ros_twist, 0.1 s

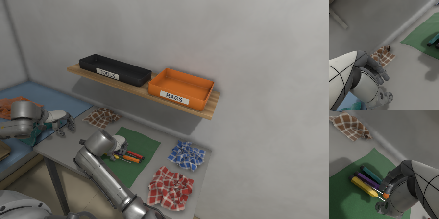R 554 5 54, 6 -2 -100, 100 8 6, 28, tips 15 29 134, 25 72 135, 7 73 135, -11 73 131. L 547 291 78, 15 -3 -99, -97 16 -15, 28, tips 15 -29 134, 25 -73 136, 6 -73 135, -12 -73 132. Base. Camera 62 -352 752, 78 25 -57, 38 -91 13

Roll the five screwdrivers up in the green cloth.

right_twist: {linear: {x: -0.073, y: -0.092, z: -0.008}, angular: {x: 0.11, y: 0.09, z: 0.06}}
right_gripper: {position: 0.028}
right_thumb: {thumb_x: 0.000, thumb_y: 0.000, thumb_z: 0.000}
right_index: {index_x: 0.000, index_y: 0.000, index_z: 0.000}
right_middle: {middle_x: 0.000, middle_y: 0.000, middle_z: 0.000}
right_ring: {ring_x: 0.000, ring_y: 0.000, ring_z: 0.000}
left_twist: {linear: {x: -0.050, y: -0.143, z: -0.030}, angular: {x: -0.01, y: 0.12, z: 0.05}}
left_gripper: {position: 0.028}
left_thumb: {thumb_x: 0.000, thumb_y: 0.000, thumb_z: 0.000}
left_index: {index_x: 0.000, index_y: 0.000, index_z: 0.000}
left_middle: {middle_x: 0.000, middle_y: 0.000, middle_z: 0.000}
left_ring: {ring_x: 0.000, ring_y: 0.000, ring_z: 0.000}
cmd_vel: {linear: {x: 0.000, y: 0.000}, angular: {z: 0.00}}
